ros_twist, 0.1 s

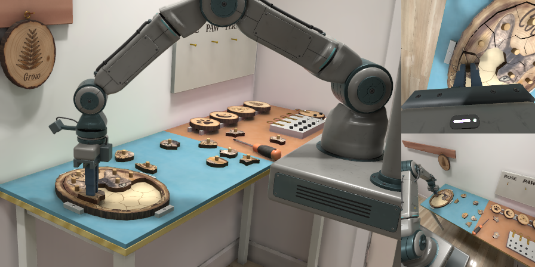R 537 390 821, 0 -1 -100, 44 -90 1, 9. Base. Camera -277 1208 1331, 51 -80 -30, -83 -55 6

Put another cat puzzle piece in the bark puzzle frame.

twist: {linear: {x: 0.005, y: -0.001, z: -0.016}, angular: {x: 0.00, y: 0.00, z: 0.00}}
gripper: {position: 0.000}
cmd_vel: {linear: {x: 0.000, y: 0.000}, angular: {z: 0.00}}
